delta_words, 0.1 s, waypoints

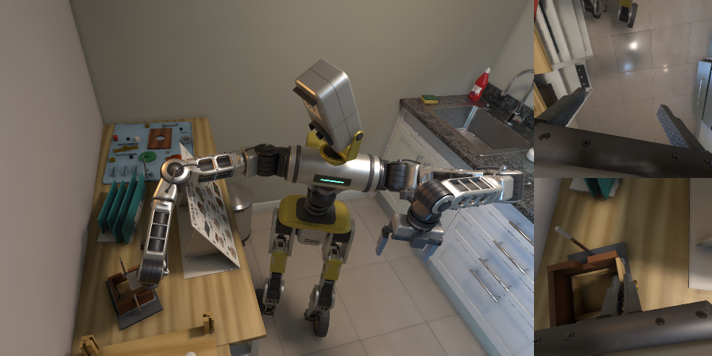R -306 977 607, -30 84 45, 83 0 55, 5. L 415 702 540, 0 100 0, 99 0 -10, 110. Base. Camera 1047, 5 66 75, 100 -8 0

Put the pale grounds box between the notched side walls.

R down 1 tipaway 0 open 11 L left 1 B500500500
